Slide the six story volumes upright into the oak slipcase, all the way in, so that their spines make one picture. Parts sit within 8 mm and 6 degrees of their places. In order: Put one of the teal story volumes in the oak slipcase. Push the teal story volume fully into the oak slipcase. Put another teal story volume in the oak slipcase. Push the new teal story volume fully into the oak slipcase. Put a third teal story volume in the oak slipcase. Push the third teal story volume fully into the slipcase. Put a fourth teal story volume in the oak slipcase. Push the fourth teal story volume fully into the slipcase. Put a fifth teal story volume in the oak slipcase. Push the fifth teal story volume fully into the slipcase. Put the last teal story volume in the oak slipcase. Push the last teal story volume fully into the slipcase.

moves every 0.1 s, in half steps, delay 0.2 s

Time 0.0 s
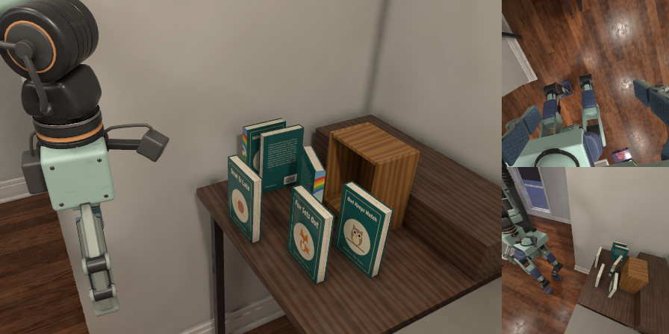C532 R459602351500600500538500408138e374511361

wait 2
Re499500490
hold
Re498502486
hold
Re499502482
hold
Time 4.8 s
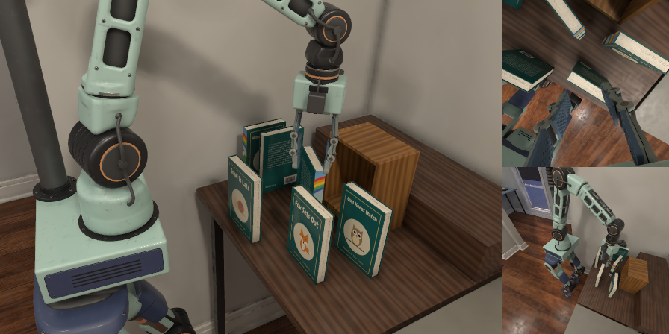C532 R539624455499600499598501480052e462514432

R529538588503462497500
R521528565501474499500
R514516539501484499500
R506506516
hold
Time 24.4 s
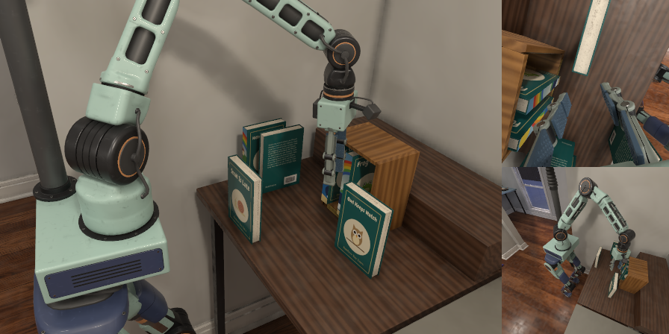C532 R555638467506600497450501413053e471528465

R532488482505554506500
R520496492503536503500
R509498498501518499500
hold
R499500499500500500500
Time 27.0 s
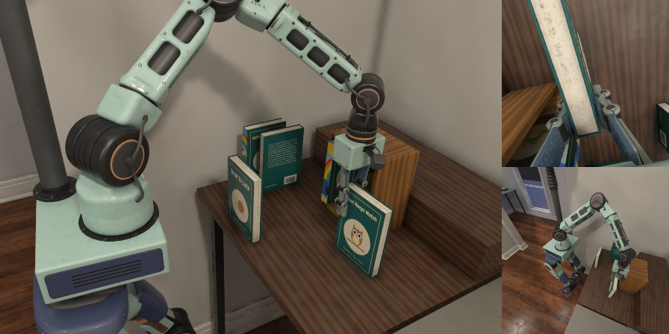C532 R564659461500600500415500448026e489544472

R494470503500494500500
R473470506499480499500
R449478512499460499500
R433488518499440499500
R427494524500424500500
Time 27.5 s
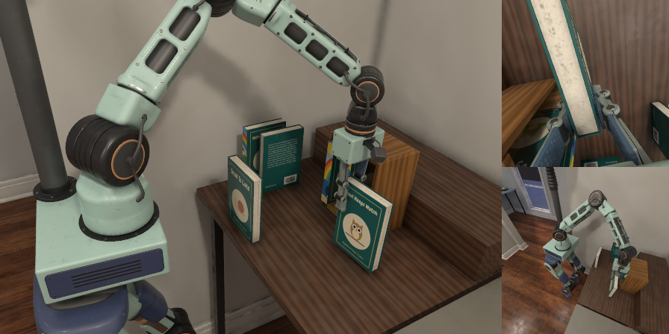C532 R561655461500600500419500442025e485540471

R425498528499412501500e456460475
R422498530499404501500e457464474
R425498533499398501500
R436496534500402500500
R459496535500418500500
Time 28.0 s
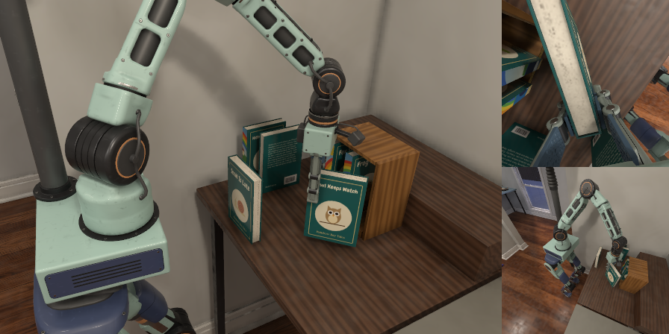C532 R542653468500600500478500402025e473528464

R482494533499438499500
R496494525500460500500
R501494516500478500500
R503496506501490499500
hold
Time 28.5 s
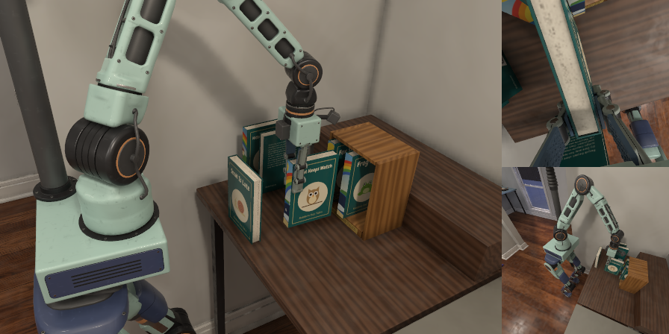C532 R532653477500600500546500411025e469524459

hold
R508498506
R518498511
R526498517
R532498520
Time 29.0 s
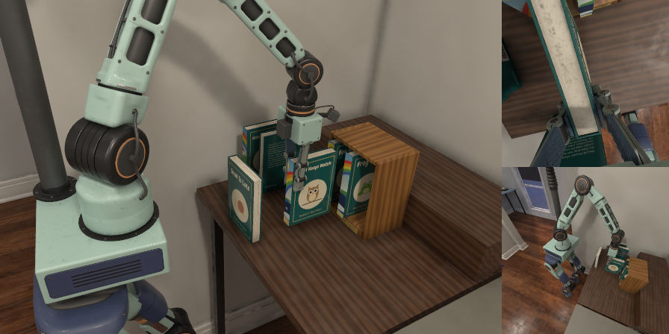C532 R533652478500600500549500413025e469524459

R536498521500500497500
R541498522
R547496528
R554496532e527532530
R551498538e527534530
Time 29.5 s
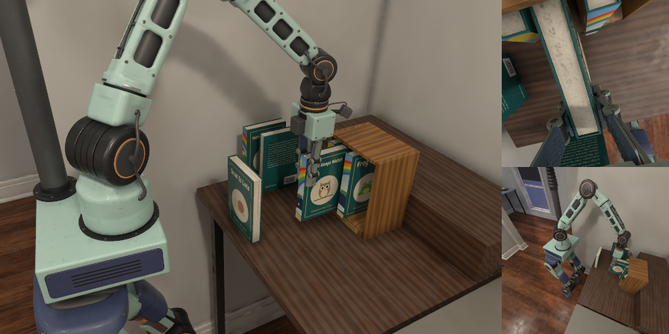C532 R542653484500600499549499413025e474529464

R545500537
R533500530
R522500521
hold
R501498507
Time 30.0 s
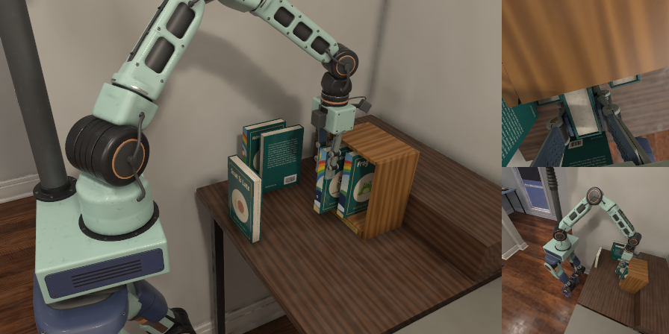C532 R554653492500600499549499413025e482537470

hold
hold
R497500506500500500513
hold
hold
hold
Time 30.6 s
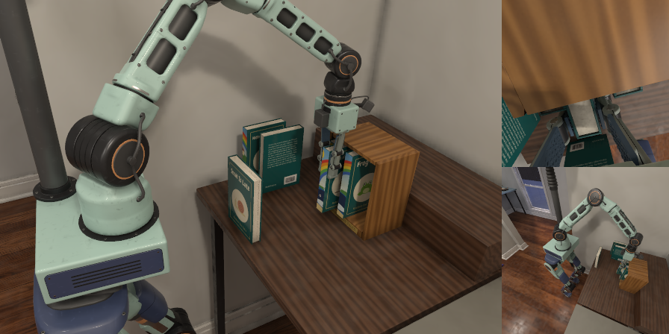C532 R556653493500600499548499412028e483539471

hold
hold
R495506494504500496500
R482516486509500489500
R467528476511500482500
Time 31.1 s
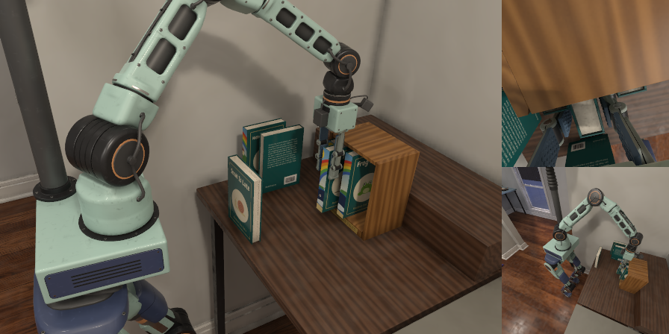C532 R555653494501600500548499413039e482538471

R456536473514500477500
R467532467511500479500
R496520460505500487500
R523512471502500496500
R537504496
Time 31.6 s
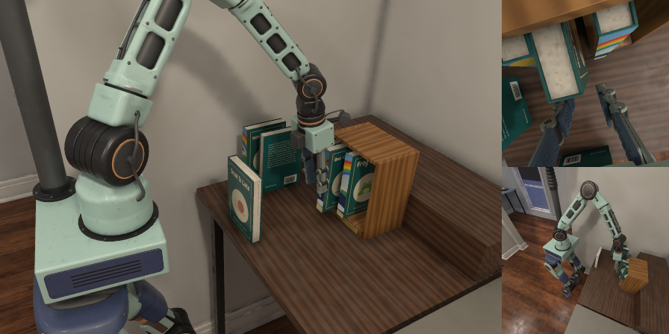C532 R548661485518598510548500413039e476529463

R540500515
R539500522
R537500520
R526500514
R514500509
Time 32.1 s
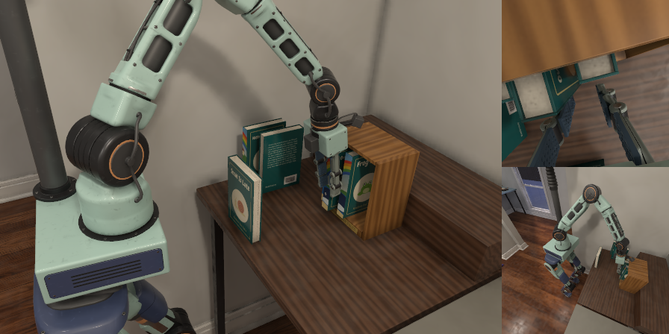C532 R557661487518598510549500413039e481532464

hold
R501500501
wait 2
R496496498500500500514
R489488497
R475480493500508500500
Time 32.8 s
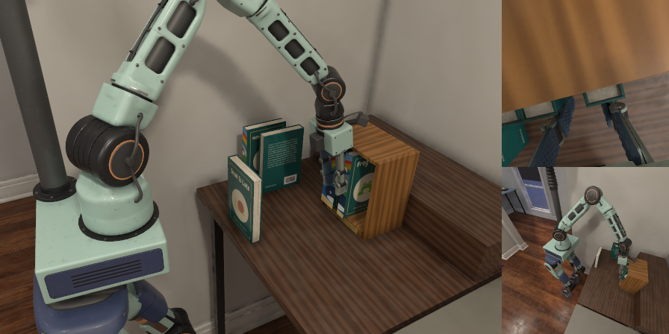C532 R559661489518598510549500413039e482534465

R461470493500518503500
R435458494497540506500e426472511
R410446496497562508500e402470517
R391438499497578511500
R384432498498586513500
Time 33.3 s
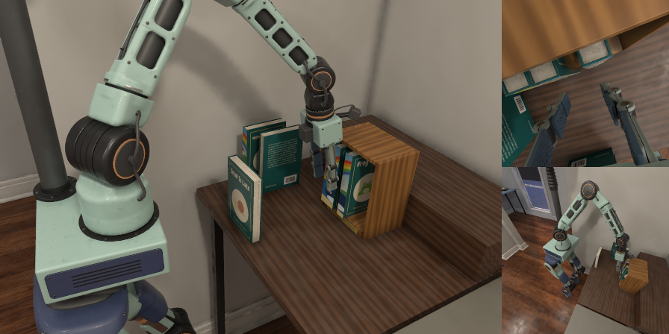C532 R548653487517598506529500404053e467527466

R381436500501586513500
R382446502501584513500
R394460505501576513500
R406474507502568511500e446486468
R406488507505568509500e451486464
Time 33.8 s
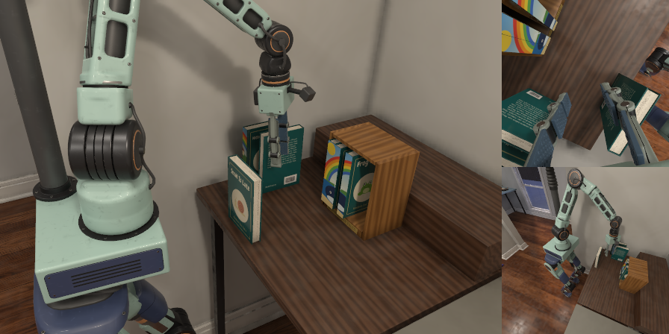C532 R518637488508600497454501411053e443519458

R405496506505566509500e456486461
R432498500504548507500
R465498497501528504500
R486498497500514503500
hold
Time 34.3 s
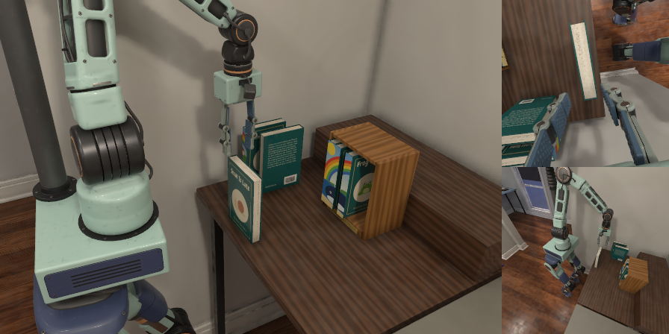C532 R497634489501600500417501445053e434516449

hold
hold
R503518503
R504540504
R504562504
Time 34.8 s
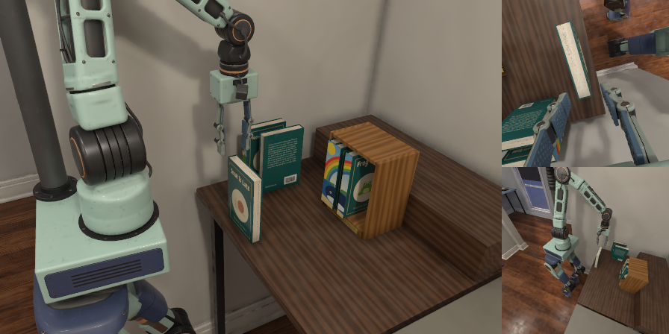C532 R495634489500600500413500450053e434516448

R503576503501500499500
R501578501
R500572500
R500552500
R500532500
